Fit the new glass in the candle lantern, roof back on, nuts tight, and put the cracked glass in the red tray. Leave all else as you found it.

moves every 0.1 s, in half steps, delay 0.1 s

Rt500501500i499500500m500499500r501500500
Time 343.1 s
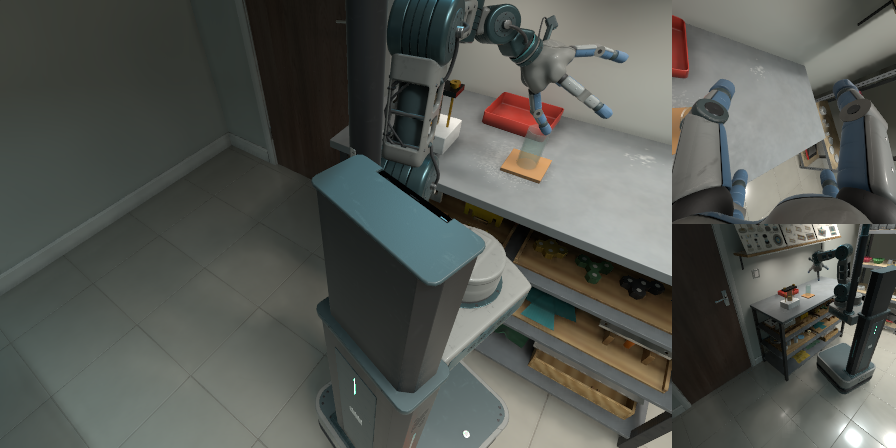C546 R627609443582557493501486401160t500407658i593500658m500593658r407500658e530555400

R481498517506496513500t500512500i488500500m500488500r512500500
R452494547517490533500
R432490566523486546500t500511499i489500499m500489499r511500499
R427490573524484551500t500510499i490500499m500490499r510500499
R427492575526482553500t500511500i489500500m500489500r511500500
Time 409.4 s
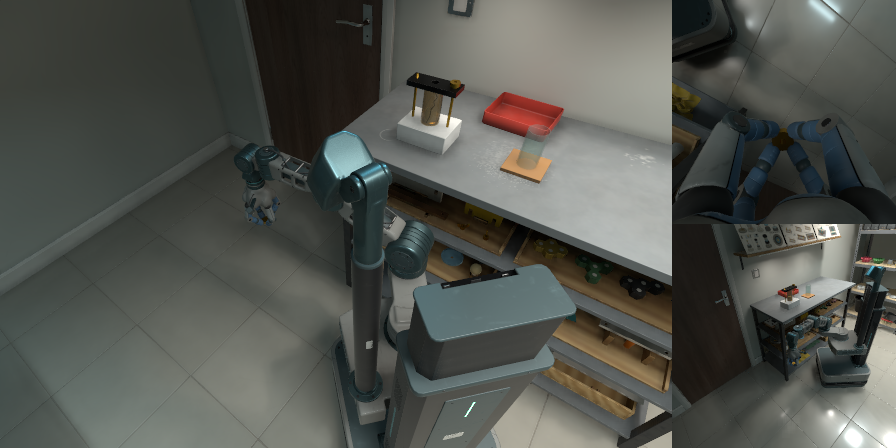C546 R425734481500600500436500577021t500478655i519500655m500519654r479500655e489674448

R500470500e500470500
R500466500t500508497i481500490r519500490e500468500
R500466500e500468500
R502468500e500468500
R502472500e500470500
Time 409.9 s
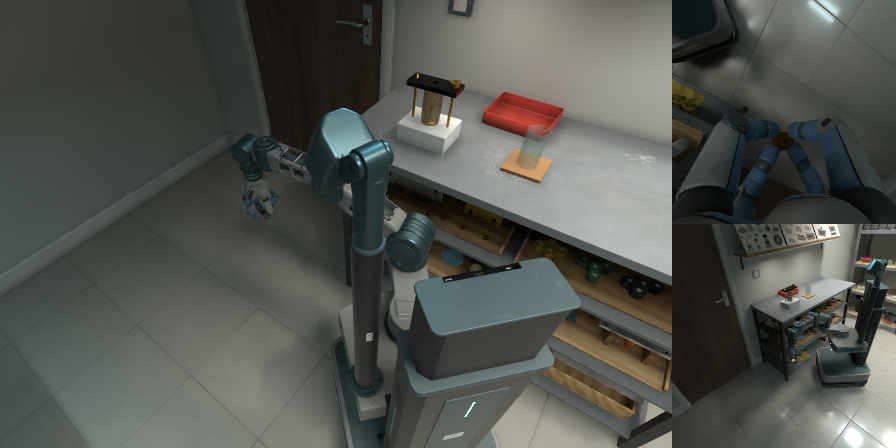C546 R425726481500600500436500577021t500478655i519500655m500519654r479500655e489665448

R500474500e500474500
R500476500e498476502
R500472500e500474500
R500470500e500472500
R500472500e500472500
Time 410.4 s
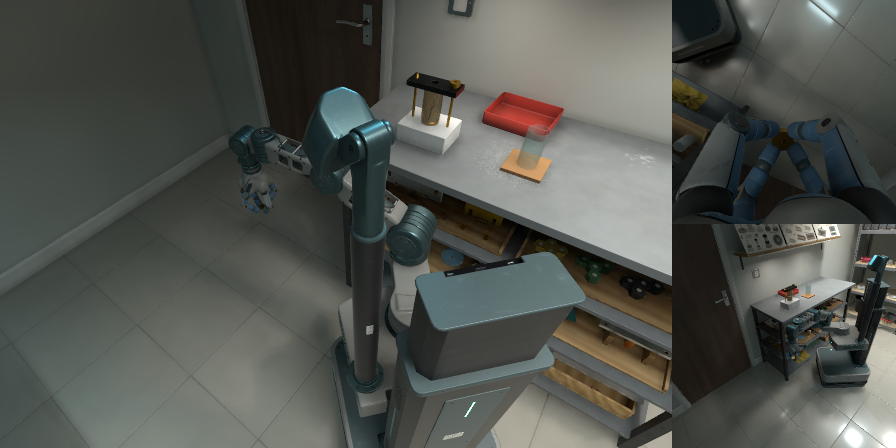C546 R425719481500600500436500577021t500478655i519500655m500519654r479500655e489658448

R500472500e500472500
R500470500e500472500
R500470500e500472500
R500472500e500472500
R500472500e500470500
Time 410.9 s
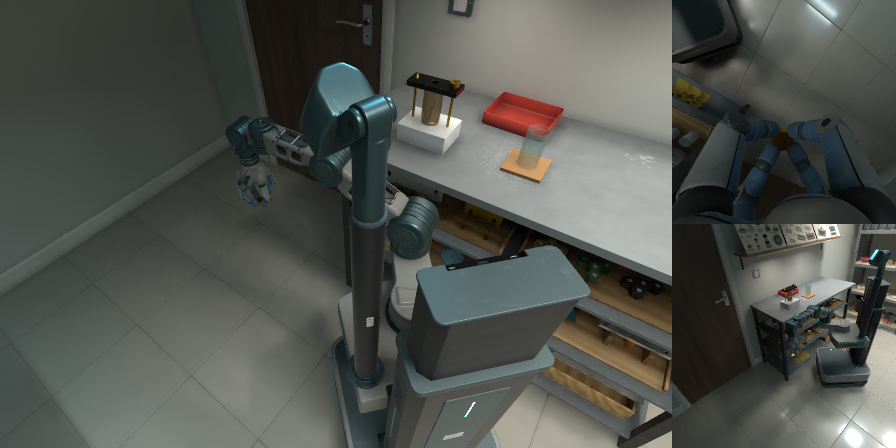C546 R425712481500600500436500577021t500478655i519500655m500519654r479500655e489651448

R500468500e500468500
R500468500e500468500
R500468500e500468500
R500466500e500468500
R502468498e500468500
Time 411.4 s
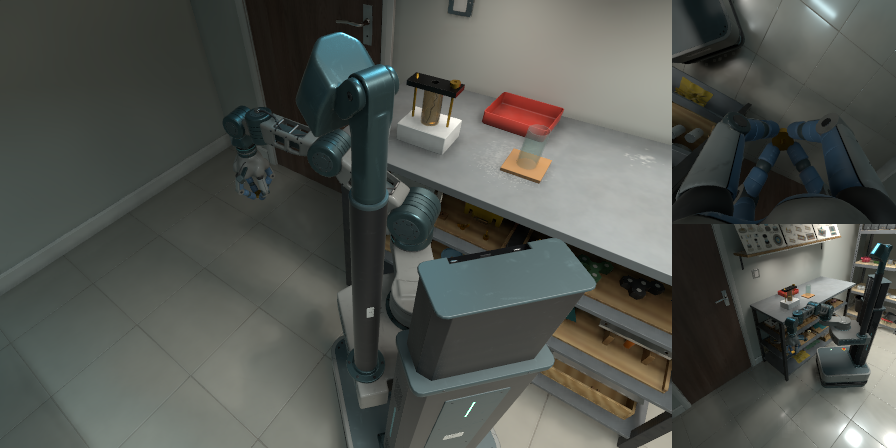C546 R425704481500600500436500577021t500478655i519500655m500519654r479500655e489643448

R502470498e500470500
R500472500e500472500
R500470500e498472502
R500470500e500470502
R500466500e500464500
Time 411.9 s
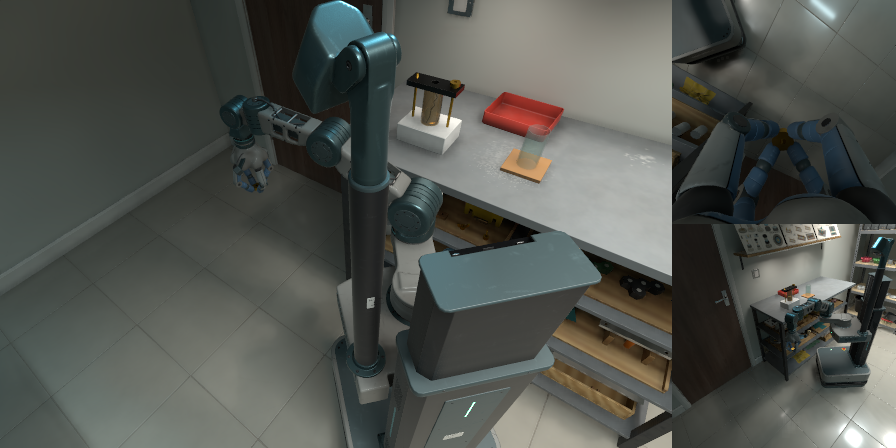C546 R425696481500600500436500577021t500478655i519500655m500519654r479500655e489635448

R500464500e500462500
R500468500e500464500
R500474500i481500489m500484492e500468500
R500482500e500478500
R500488500e500488500
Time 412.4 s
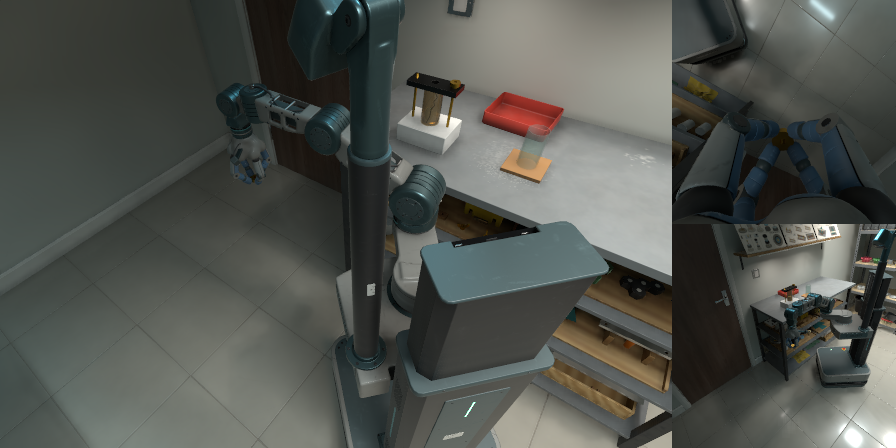C546 R425687481500600500436500577021t500478655i519500655m500519654r479500655e489626448

hold
hold
hold
hold
R500490500e500492500
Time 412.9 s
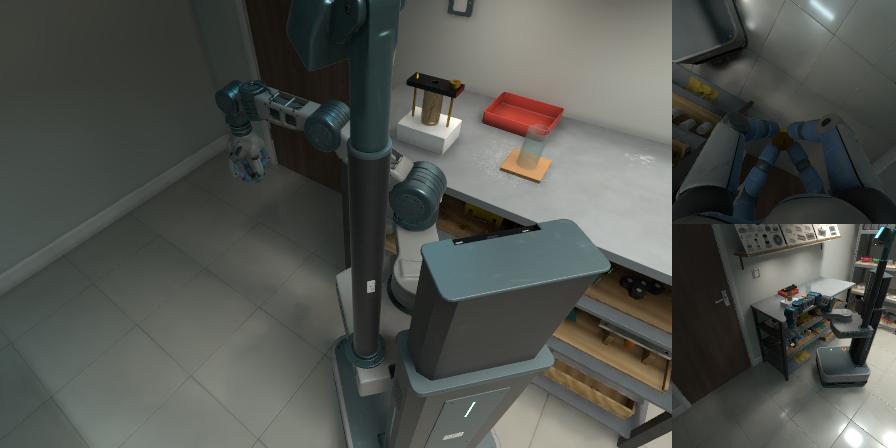C546 R425686481500600500436500577021t500478655i519500655m500519655r479500655e489624448

R500478500e500478500
R500464500e500466500
R502454498e500460500
R500452500e500460500
R500456500e498460500
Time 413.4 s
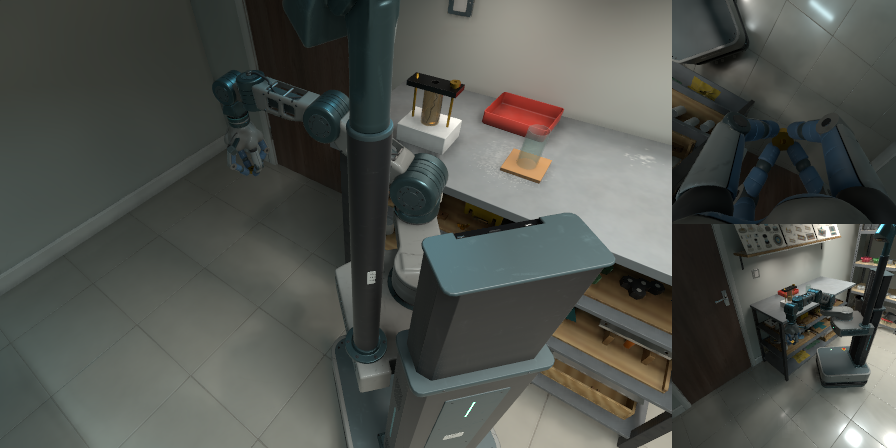C546 R425678481500600500436500577021t500478655i519500655m500519655r479500655e489618448

R500462500e498462500
R500464500e500466500
R502468500e500466500
R502470500e500468500
R500472500e500472500
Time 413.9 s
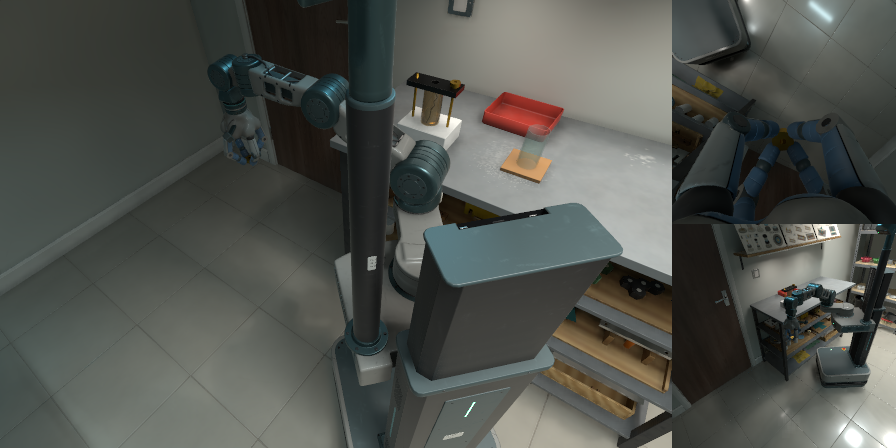C546 R425669481500600500436500577021t500478655i519500655m500519655r479500655e489608448

R500470500e498472500
R500474500e500476500
R500474500e500476500
R500474500e500476500
R500474498e500474500
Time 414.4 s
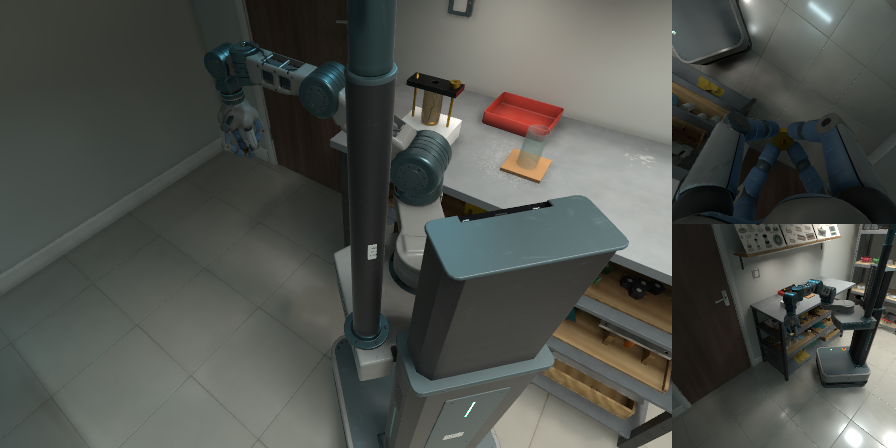C546 R425661481500600500436500577021t500478655i519500655m500519655r479500655e489601448

R500472498e500472500
R500470500e500470500
R500470500e500470502
R500468500e500468502
R502468500e500462500
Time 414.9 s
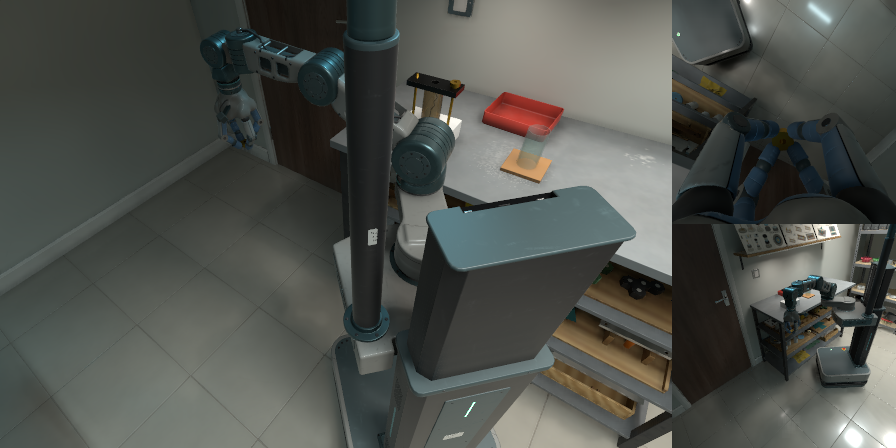C546 R425654481500600500436500577021t500478655i519500655m500519655r479500655e489594448

R502480500e500472500
hold
Re500498500
hold
hold
B500500497
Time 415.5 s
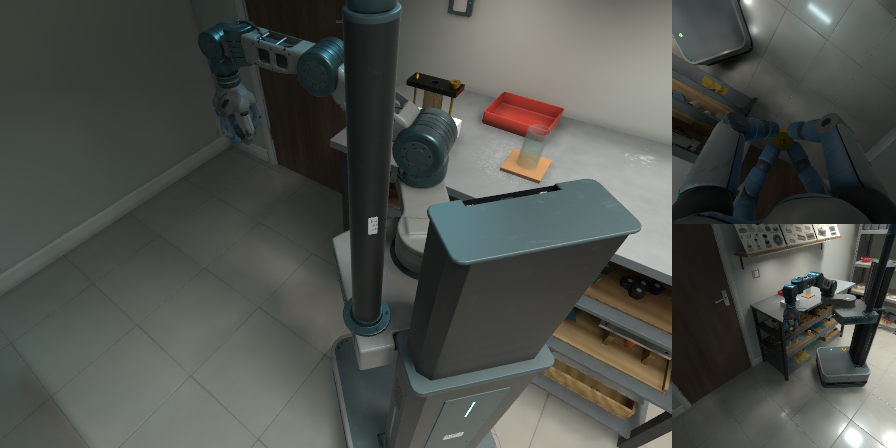C546 R425651481500600500436500577021t500478655i519500655m500519655r479500655e489589448

B499500488
R500498500 B497500474
R502498502 B495500459
R504498503 B493500447
B492500437
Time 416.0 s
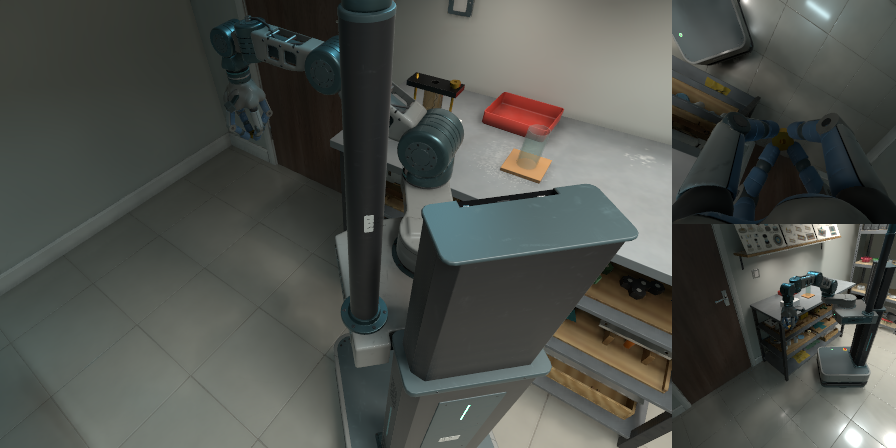C546 R434651488500600500442500581021t500478655i519500655m500519655r479500655e495589450

B491501430
R502500500 B491501426
B491501426
B491501428
R500498500 B491501433
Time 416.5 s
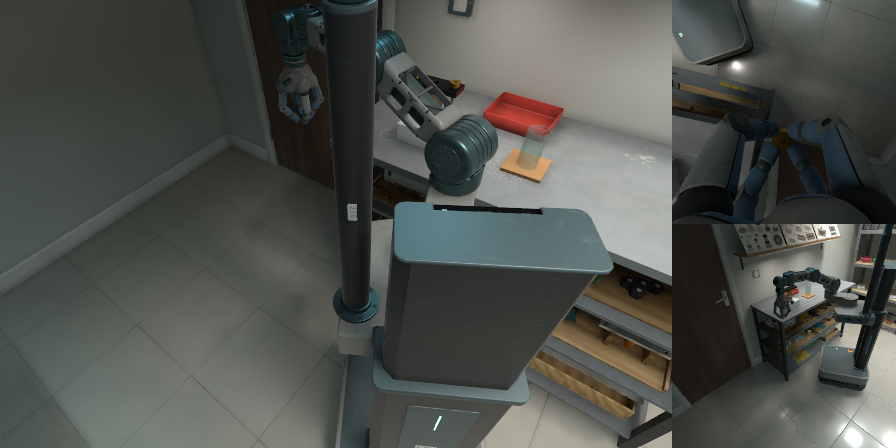C546 R470651507500600500465500594021t500478655i519500655m500519655r479500655e520589455

B492500441
B494500452
R498500500 B496500464
R498500500 B497500478
R496498499
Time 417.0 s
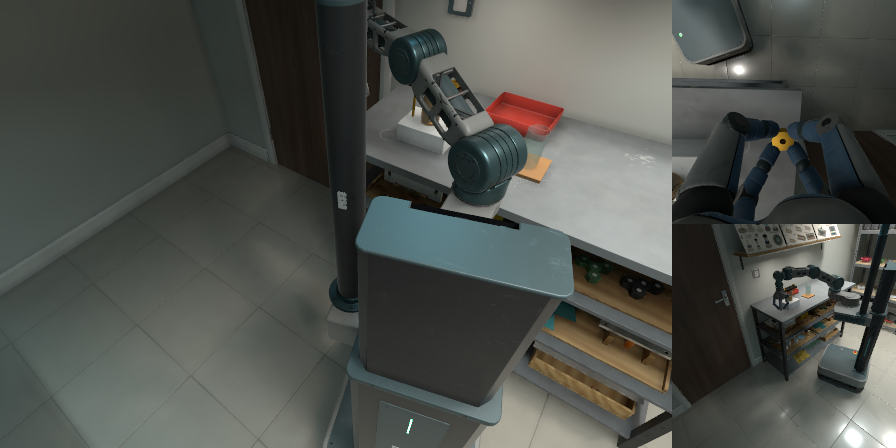C546 R502651516500600500485500599021t500478655i519500655m500519655r479500655e540589454

R494498499
hold
hold
hold
R525518506500502500500t500507497i481499489r519499489
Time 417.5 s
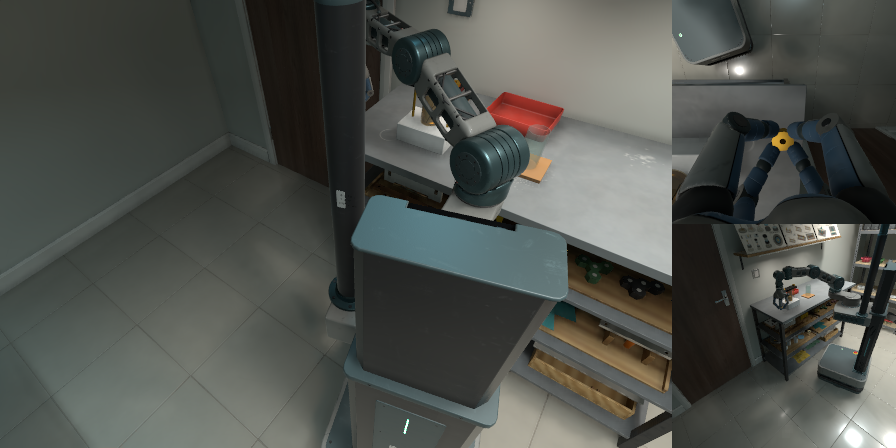C546 R503651516500600500486500599021t500478655i519500655m500519655r479500655e540589454

R552538515500504500500
R568548520500504500500
R562548519500504500500
R548548514500504500500
R537550508500504500500
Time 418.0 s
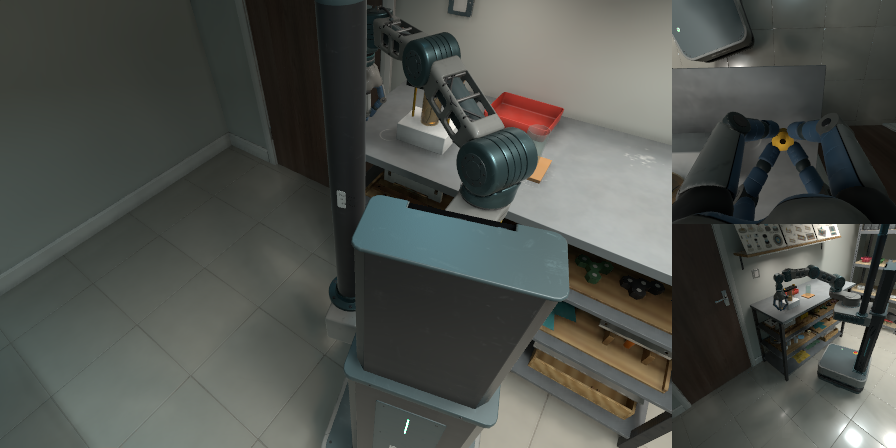C546 R515660519500600500489500599021t500478655i519500655m500519655r479500655e547591455

R520548503500504500500
R506542501
R500532502
R500520500e500514502
R500510500e503510496
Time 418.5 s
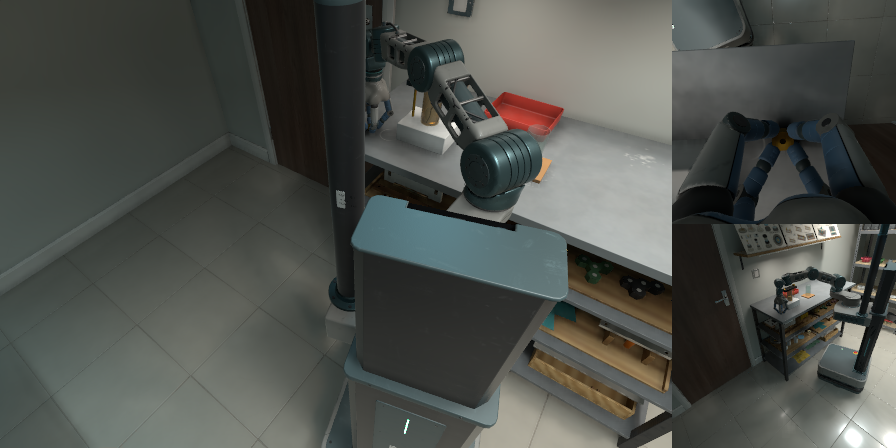C546 R520671521500600500491500600021t500478655i519500655m500519655r479500655e549595456

hold
hold
Rt500504498i490499495m500492496r510499495
Rt500499500i501500500m500501500r501500500
Rt500498500i502500500m500502500r498500500
Rt500497500i503500500m500503500r497500500
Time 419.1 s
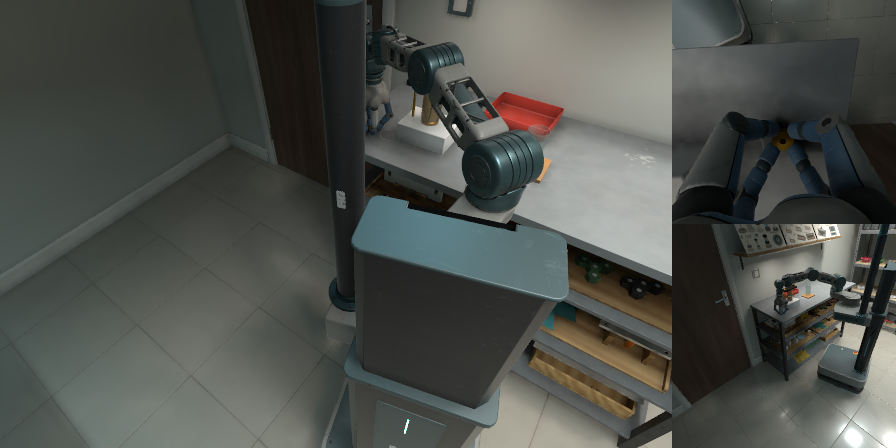C546 R520672521500600500491500600024t500477655i521500655m500520655r478500655e549596456

hold
Ri501500500m500501500
R500486500500522500500i502500500m500503500
R502458498500560500500t500499501i503500501m500504501r498500501
R507426497500586500500t500497502i505500502m500505502r497500502
R513400494500596500500i505500502m500504502r496500502e508460489
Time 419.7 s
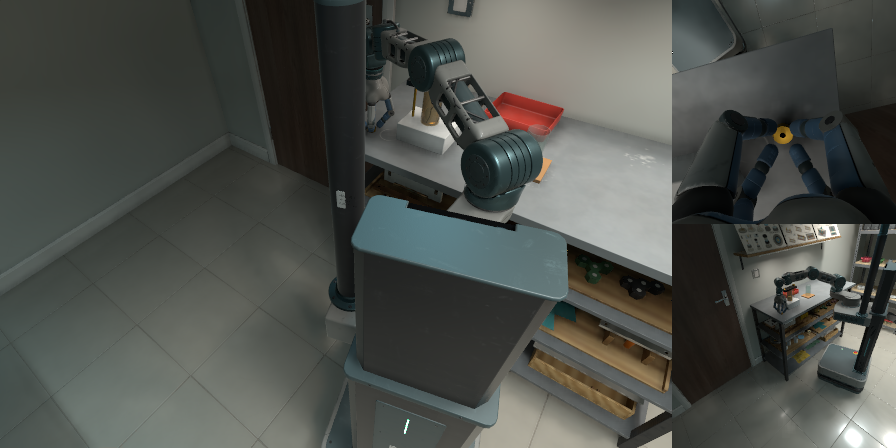C546 R520667521500600500519500598031t500474656i524500656m500525655r475500655e549594455

R517386493500598500500t500497501m500504501
R520378491498598500500m500503501r497500501e502440488
R517386493498588500500i502500500
R515406494498574500500e487452492
R515420496500564500500i501500500e474444487
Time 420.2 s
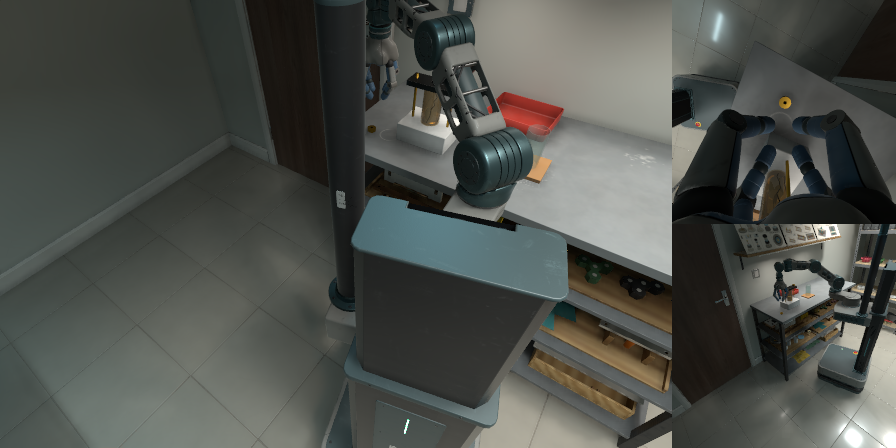C546 R524638519500600500586500551039t500471657i529500657m500529657r471500657e551581452

R517424493500566500500e477430480
R529422485498578500500e492438476
R549428476498590500500e511456471
R572444470500596498500e532464465
R591466463500596498500e548466455
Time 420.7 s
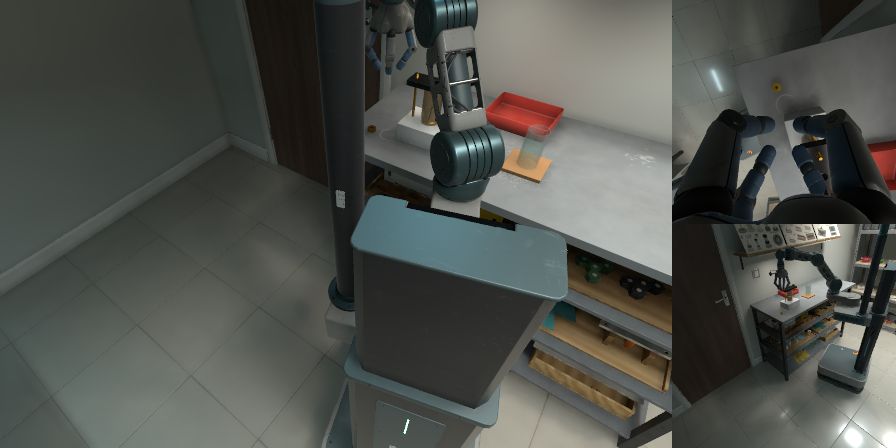C546 R533617515500600500598500482039t500471657i529500657m500529657r471500657e549568447

R604482459500598500500e549466447
R613494454498598502500e540466444
R615500453498596500500e531472448
R609502455498594500500e536484457
R596510461500588500500e547498471
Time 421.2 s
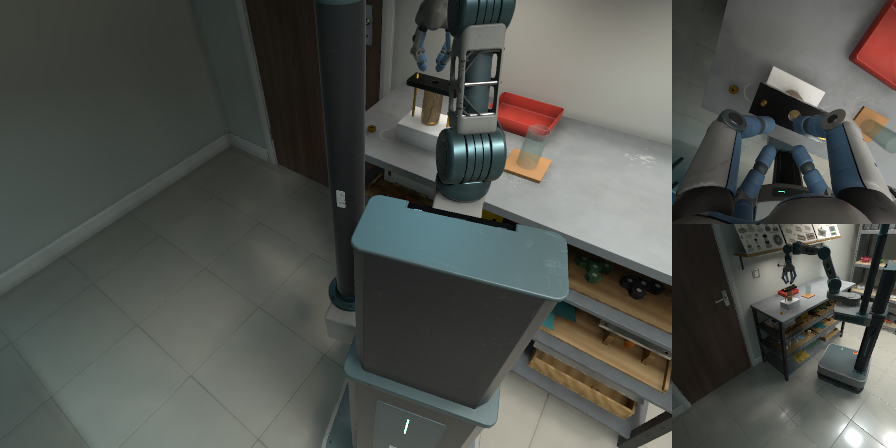C546 R561614504500600500549500413039t500471657i529500657m500529657r471500657e560559434

R581514467500578500500e551508486
R548514478500550500500
R516510490498520498500
hold
hold
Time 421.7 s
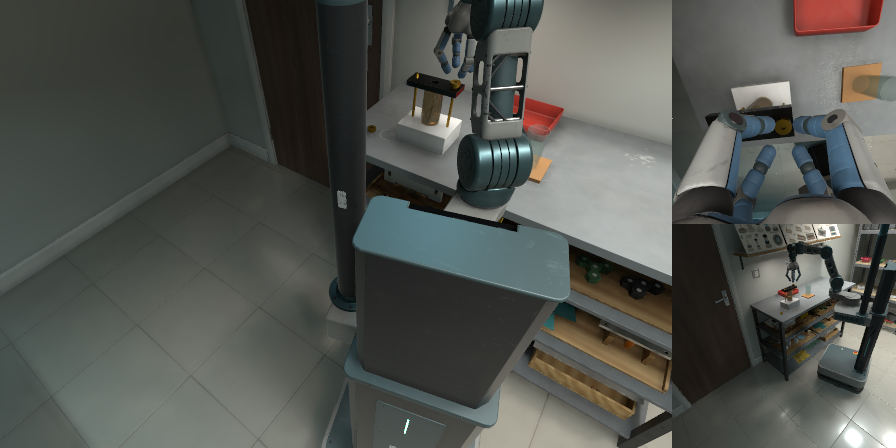C546 R575615498500600500503500400039t500471657i529500657m500529657r471500657e569560430

hold
hold
R500510502500526500500
R502520502500550500500t500504499i495500498m500494498r506500498
R504530501500550500500t500501500i500500501m500499500r501500500
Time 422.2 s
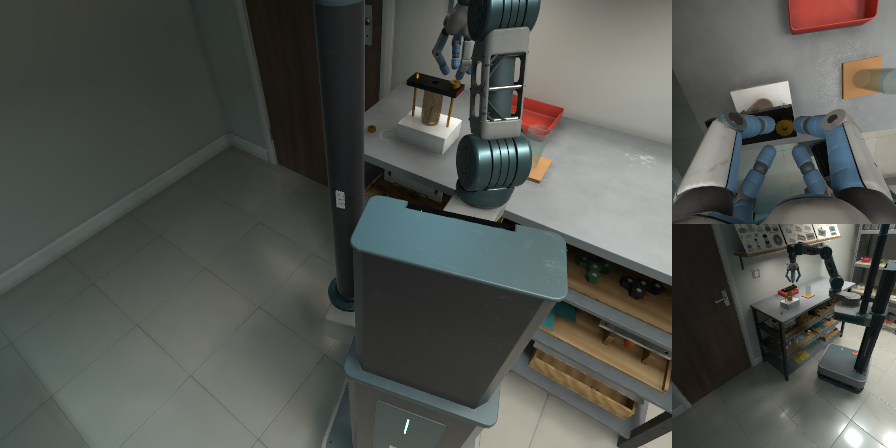C546 R575617499500600500491500400039t500471657i529500657m500529657r471500657e569560431

R500532500500536500500t500505498i493500497m500492497r508500497
R498534498500520500500t500499501i502500501m500502501r498500501
R500530498i501500501m500502501r498500501
R500518498
Ri501500501
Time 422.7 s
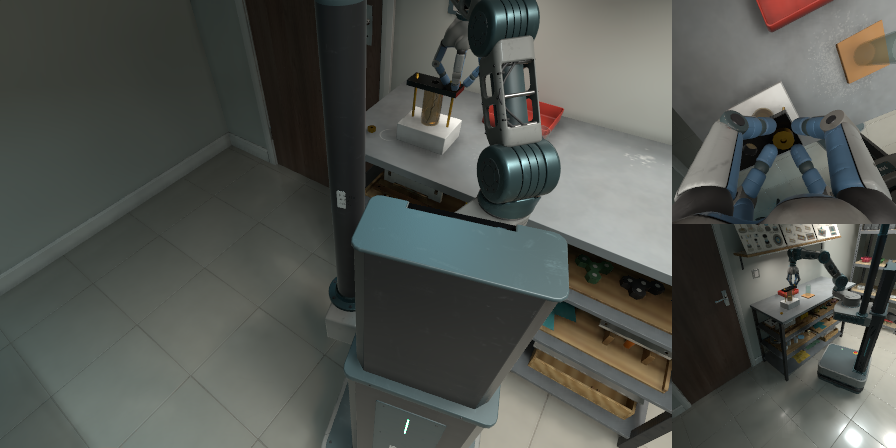C546 R575625498500600500469500405035t500472658i528500657m500527657r473500657e572568434

hold
hold
Rt500505500i494500500m500494500r506500500
Ri489500500m500490500r510500500
Rt500506500i495500500m500493500r507500500
Rt500506500i494500500m500495500r505500500
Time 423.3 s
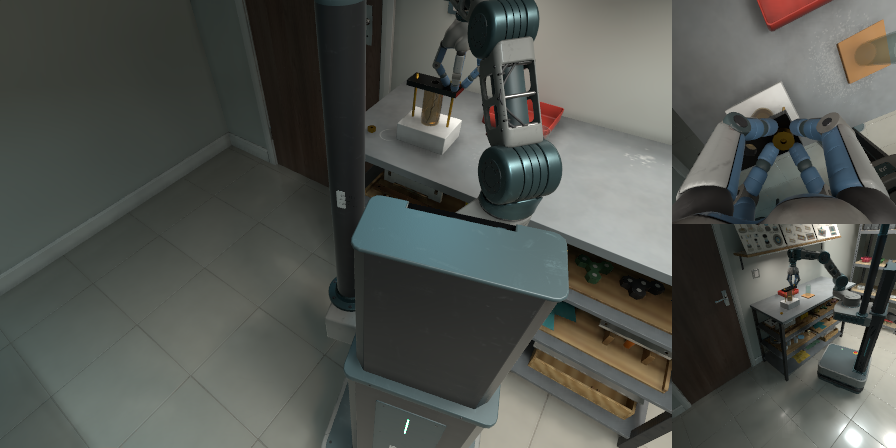C546 R575625498500600500469500405027t500476658i522500658m500522658r478500658e572569434

Rt500506500i499500500m500500499r499500500
Rt500505497i490500496m500490496r510500496
Rt500510493i481500490m500481490r519500490
R500502500t500513492i477500487m500476487r524500487
R500500500500492500500t500510495i483500491m500482491r518500491
R502500502500450500500i482500491m500482491r519500491
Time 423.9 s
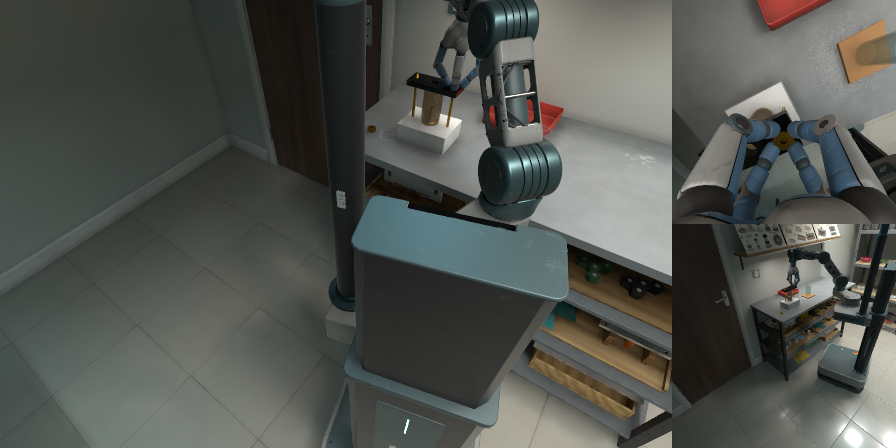C546 R575625498500600500469500405021t500480656i520500657m500520657r479500657e572569435

R502500502500406500500t500509496i483500492m500483492r518500492
R502500502500382500500t500511495i481500490m500480490r520500490
R502500502500376500500t500512494i478500488m500478488r522500488
R502500502502376500500t500514493i476500486m500476486r524500486
R502500502502376502500
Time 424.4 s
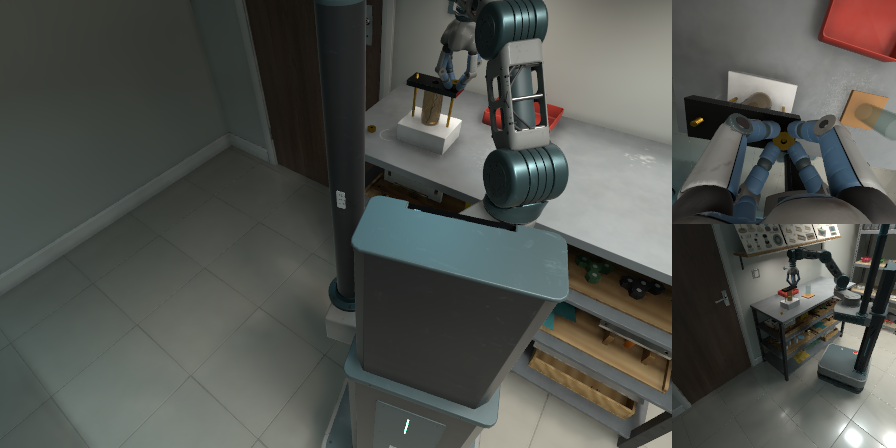C546 R575625499501600499545499411021t500480656i520500657m500520657r480500657e575568431

R502498502500376502500m500476487
R501498504500376500500
R499498504500376500500
R500498502500376502500e527518498
R500498502500378502500
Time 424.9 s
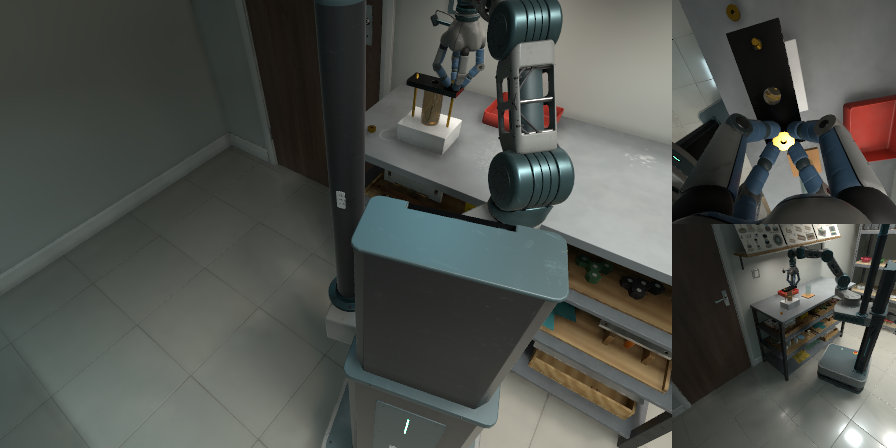C546 R575625499501600500600499502021t500480656i519500657m500520657r480500657e579567428

R500498502502378500500
R498500502502378500500
R498500502500378502500
R498500502500378502500
R498500502500378502500
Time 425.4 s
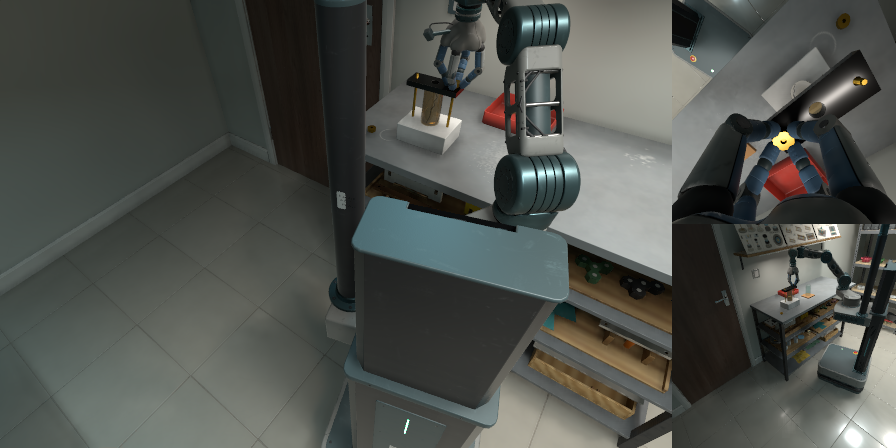C546 R575625499500600500542500591021t500480656i519500657m500520657r480500657e584570429

R500498502500376500500
R498500502500376500500
R498498502500378500500
R500498500500378502500
R500500500500378500500
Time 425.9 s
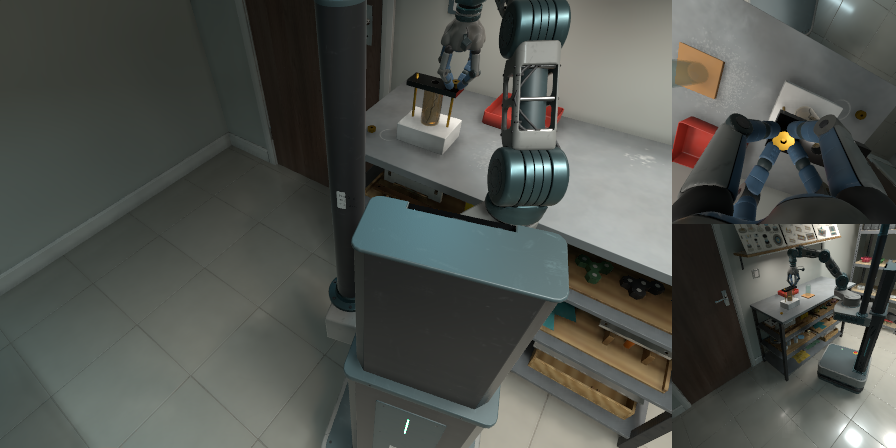C546 R575625499500600500437500577021t500480656i519500657m500520657r480500657e585569432

R500498500500378500500
R500498500500378500500
R500500500500378500500
R500498500500378500500e497498508
R502498502500378498500e500498500
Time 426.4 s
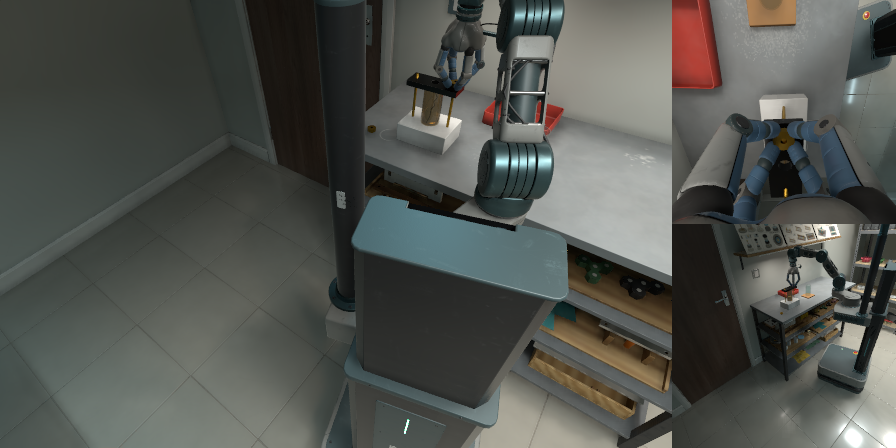C546 R575625498499600500403500477021t500480656i519500657m500520657r480500657e585569437

R502498500500378498500t500513494i476501487m499476487r524501487e500500498
R502498500500378500500e500500500
R502498502500378500500i476501487m499476487r525501487e500500500
R502498502500386500500i476501486m499476486r525501486e500500498
R502498502500426500500
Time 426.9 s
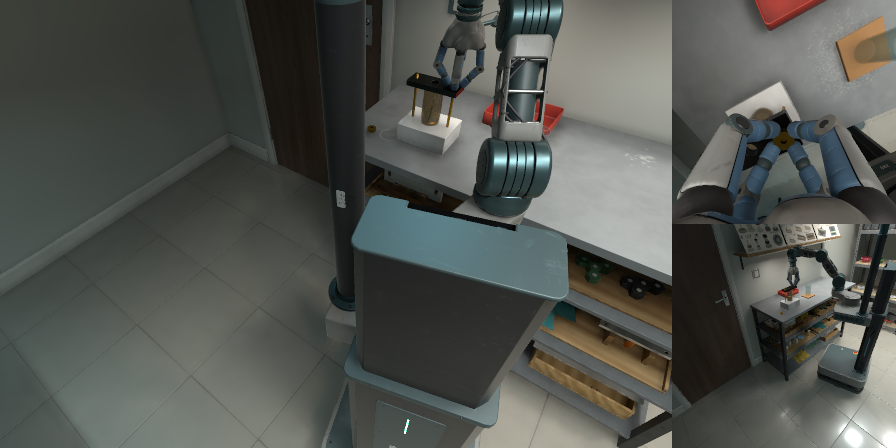C546 R575625499500600500478500402021t500480656i519500657m500520657r480500657e584568437

hold
R502500500502496500500
Ri476501486m499476486r525501486
Ri476501486m499476486r524501486
Ri476501486m499476486r525501486
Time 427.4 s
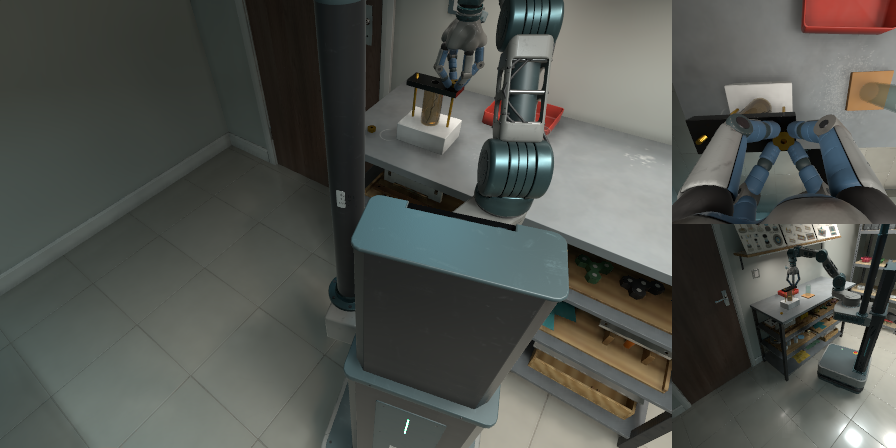C546 R575625499500600500511500401021t500480656i519500657m500520657r480500657e585569437

Rt500506497i488501494m499487494r513501494
Rt500499500i500500501m500499500r500500501
Rt500498500i502500500m500502500r498500500
Rt500496500i504500500m500504500r496500500
Rt500494500i508500499m500507499r494500499
R500500500t500494500m500507499r493500499
Rt500496501i505500500m500505500r495500500
Rr498500500
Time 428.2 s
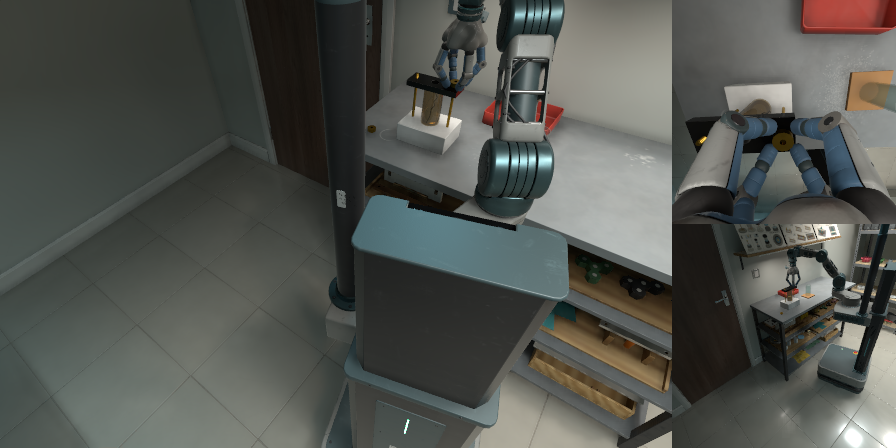C546 R575625499500600500510500401034t500473657i527500657m500527657r473500657e585569437

R500496502500526500500
R498490502500570500500
R498486500500602500500
R500490498500614500500
R500494500500616500500
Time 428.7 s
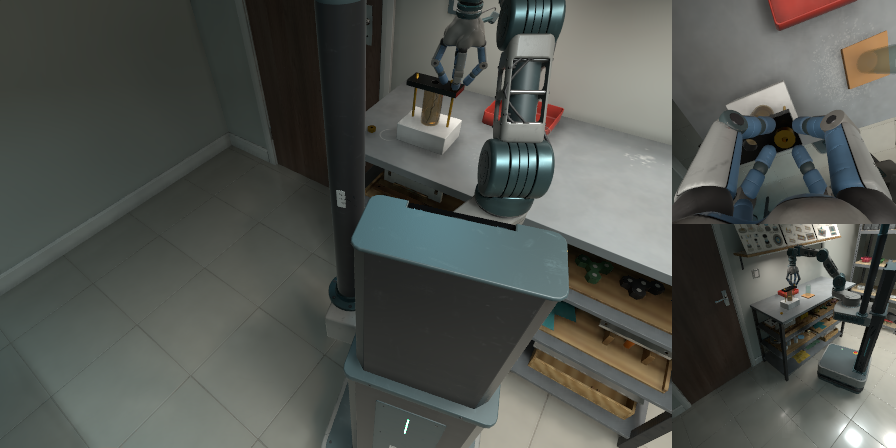C546 R575623499500600500467500405038t500471658i528500657m500529657r471500657e584567435

R502498500500616500500
R500498500500616498500
R500498500500616498500
R500498500500616500500
R500500500500614500500
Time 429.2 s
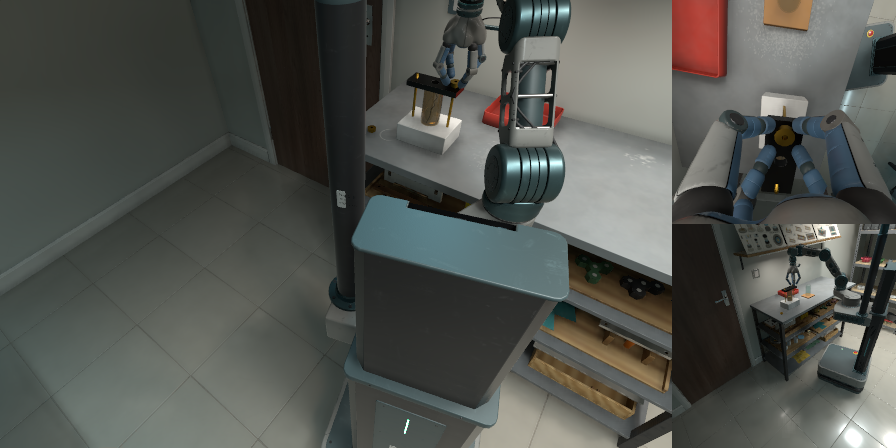C546 R575623499500600500401500483038t500471658i528500657m500529657r471500657e584566431

R500500500500614500500
R502498500500616500500
R500498500500616500500e488504490
R498498502500614498500
R500498500500614500500e486510502
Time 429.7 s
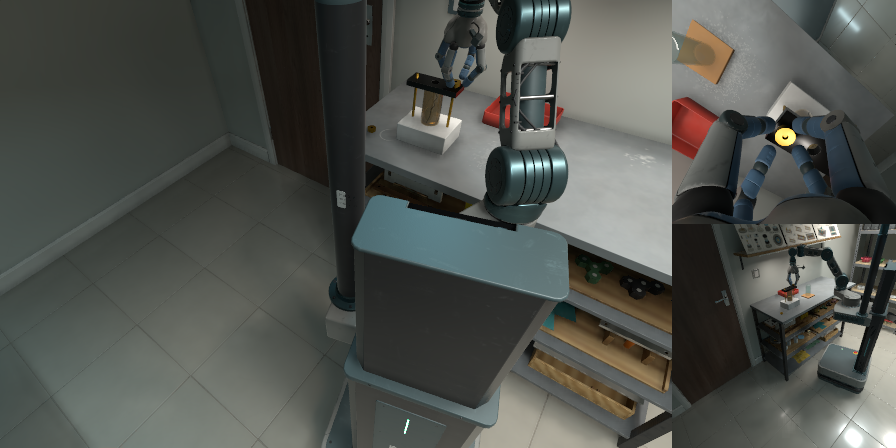C546 R575623499500600500437500578038t500471658i528500657m500529657r471500657e581565427

R500498500500616500500
R500504498500616500500
R500504500500614498500
R500502500500614498500
R500500500500616498500
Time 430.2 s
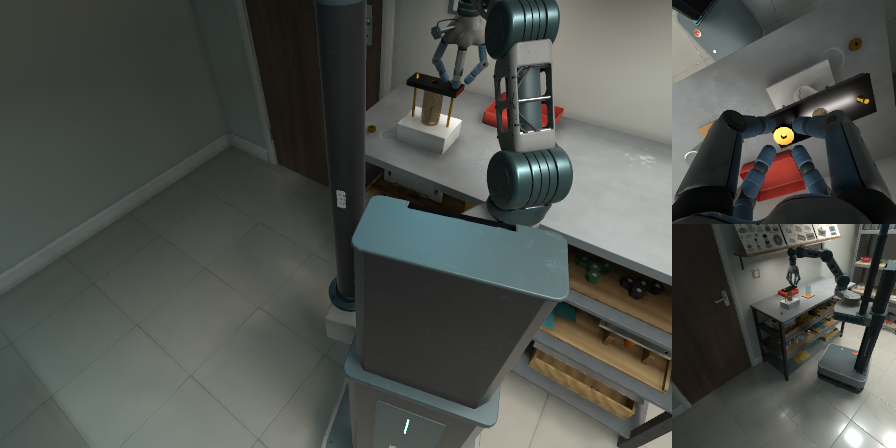C546 R575622499500600500537500593038t500471658i528500657m500529657r471500657e577567429

R500500500500616500500
R500502500500614500500
R500502498498614500500
R500502500498616498500
R498502500498616498500
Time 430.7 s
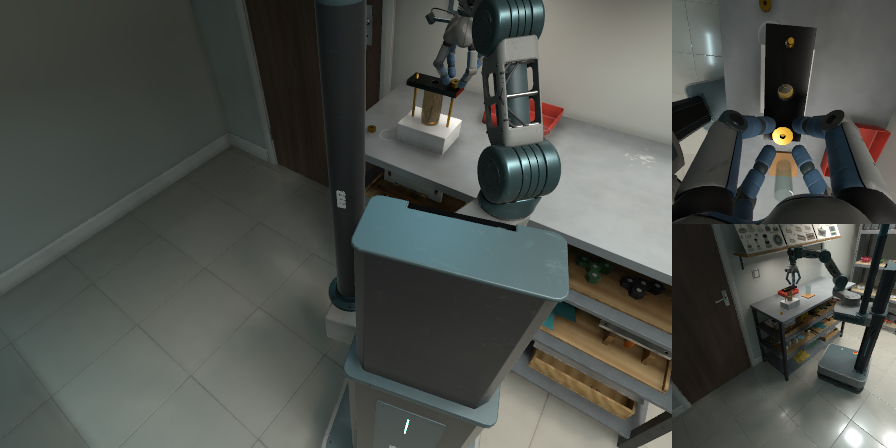C546 R575622499499600500599501513038t500471658i528500657m500529657r471500657e573567433

R500502500500614498500e483498517
R500500498500614500500e490500511
R500500498500616500500e495498503
R498502500498616500500e498498500
R500500500498614500500e498498500
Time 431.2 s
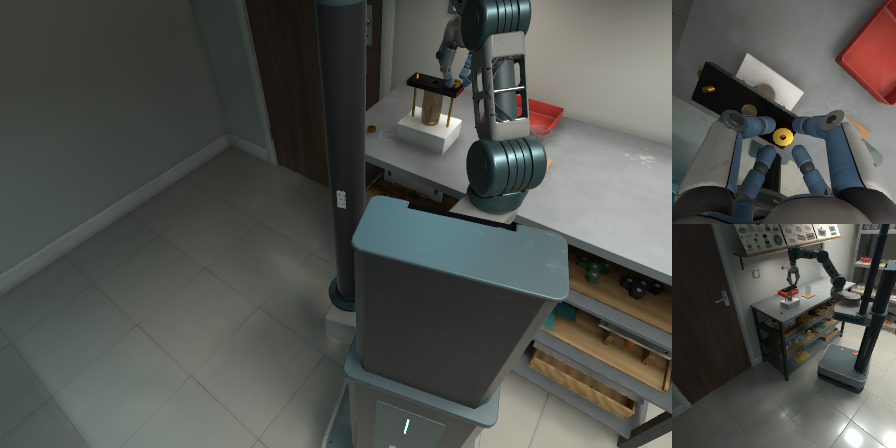C546 R575622499500600500559501419038t500471658i528500657m500529657r471500657e569567437

R502500500500616500500e500500500
R500502500500616498500e500502500
R500508500500590500500
R500512500500546500500e506512503
R500512500
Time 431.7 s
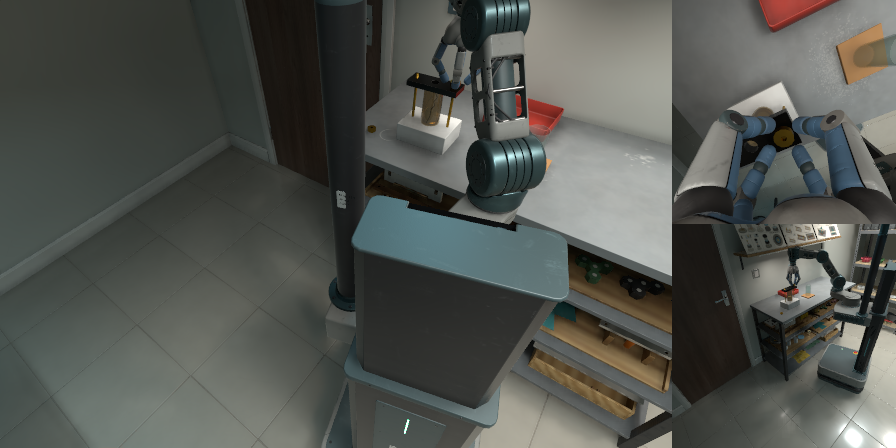C546 R575623499500600500465500406038t500471658i528500657m500529657r471500657e569567438

R500506498
hold
hold
hold
Rt500506500i494500500m500494500r506500500
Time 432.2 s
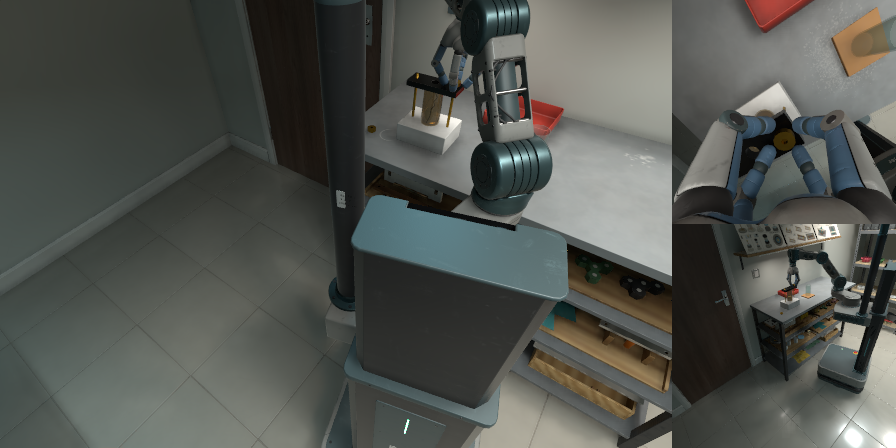C546 R575625499500600500460500409038t500471658i528500657m500529657r471500657e569569438

Rt500503499i498500499m500498499r502500499
Rt500507497i490500496m500490496r510500496
Rt500505500i496500500m500496500r505500500
Rt500503501i498500501m500495501
Rt500497501i503500501m500503501r497500501
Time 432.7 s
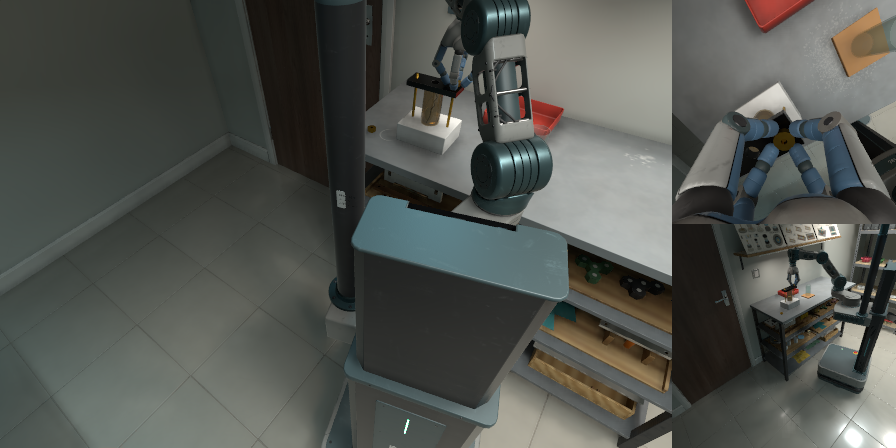C546 R575625499500600500460500408026t500478656i522500656m500523656r477500656e569569438

Rt500503497i493500496m500493496r507500496
Rt500509495i485500492m500485492r515500492
R502500500500492500500
R502498500500450500500t500507497i487500494m500487494r512500494
R500498500500406500500r513500494
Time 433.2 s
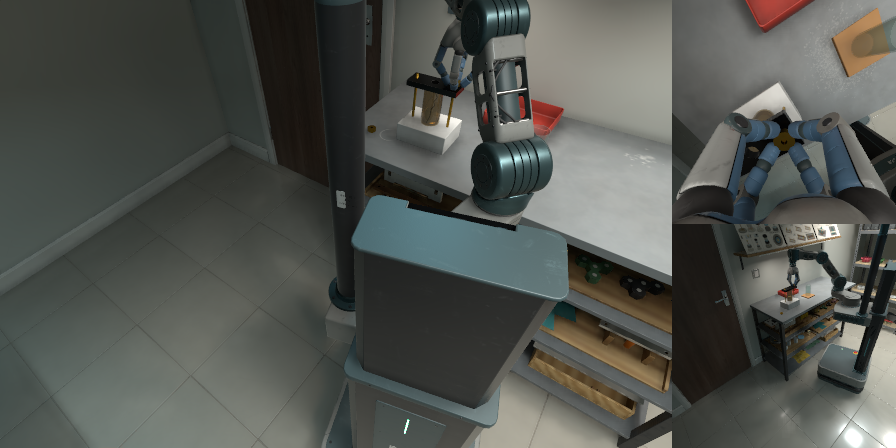C546 R575625499500600500462500408023t500480655i521500655m500522656r479500656e570569438

R500498500500382500500t500508496i485500492m500485492r515500492
R500498500502378500500t500509495i483500491m500482491r517500491
R500498500502378502500t500510495i481500490m500481490r519500490
R502496500500376502500
R502496500500376500500
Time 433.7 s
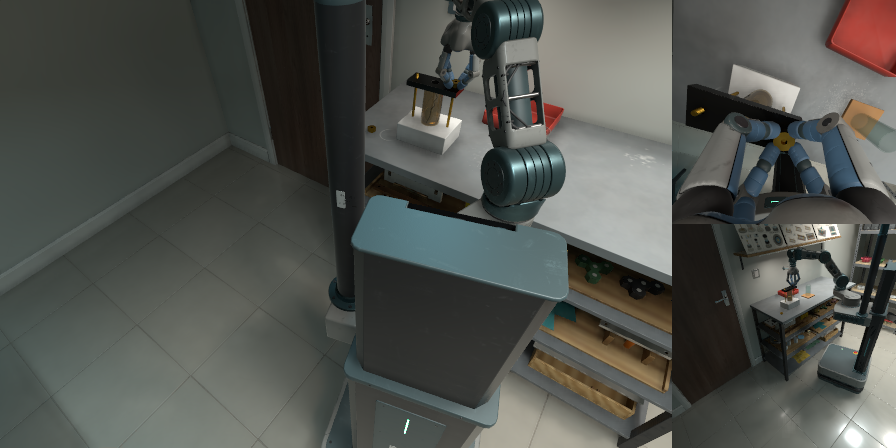C546 R575625499500600500556500417022t500480655i520500655m500521655r479500655e574569432

R500498500502378500500i482500491
R502496500502378502500
R502496500500378502500
R502498500500378502500
R502496500500378500500
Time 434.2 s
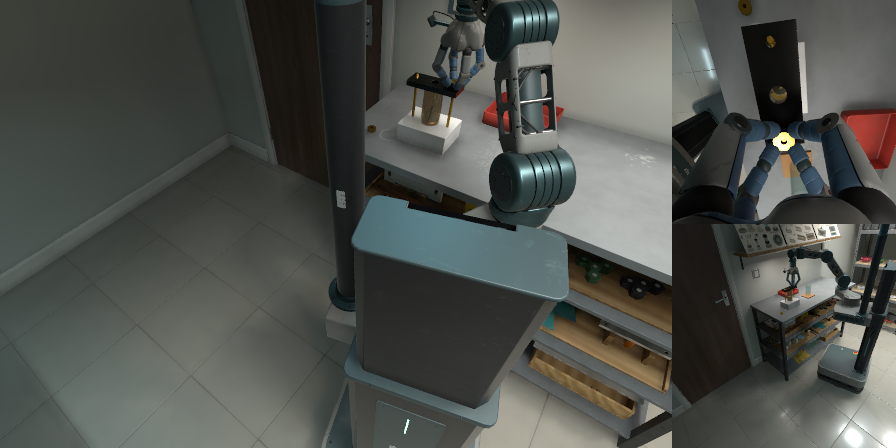C546 R575625499500600500599500514022t500480655i520500655m500521655r479500655e578568428

R502496500500378500500
R502498500500378500500
R502498500500376500500
R502498500500378500500
R502498500500378500500
